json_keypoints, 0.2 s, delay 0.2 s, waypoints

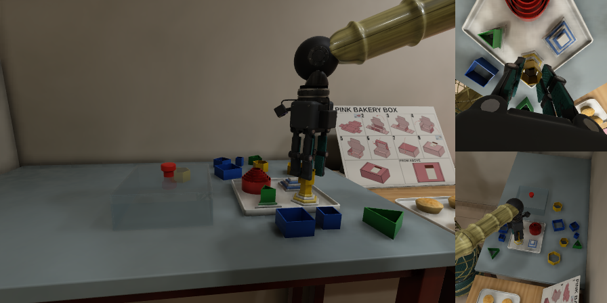R 626 -276 85, 0 -1 -100, 21 -98 1, 34. Camera 234 107 233, 88 -42 -21, -42 -91 1
{"arm": {"points": [626.3, -275.0, 204.7, 620.5, -249.6, 84.5, 631.7, -302.4, 84.9]}}

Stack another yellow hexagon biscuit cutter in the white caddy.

{"arm": {"points": [626.4, -275.2, 188.4, 620.6, -251.3, 68.2, 631.8, -301.2, 68.6]}}
